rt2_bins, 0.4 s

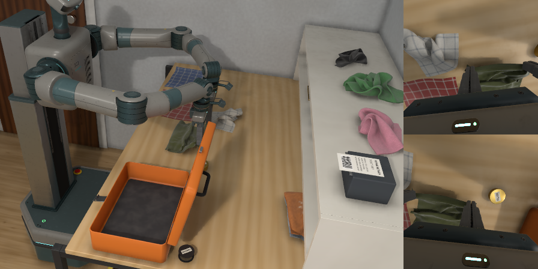R 683 -98 64, 3 -1 -100, -1 -100 1, 2. L 693 73 69, 2 0 -100, 0 -100 0, 1. Base. Camera 875 -1472 1068, -11 81 -57, 98 18 6

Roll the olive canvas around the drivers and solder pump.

0 112 131 141 128 120 128 255 109 130 143 128 122 128 253 128 128 128
